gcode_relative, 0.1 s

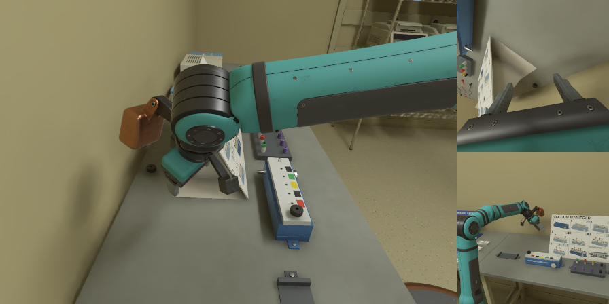R 690 -337 145, 3 -53 -85, 77 55 -32, 80. Base. Camera 745 104 468, -24 -82 -52, -97 25 6

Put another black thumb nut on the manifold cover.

G91 G1 X6.0 Y-11.9 Z-8.8 A-1.3 B-2.3 C-2.7 S80.4
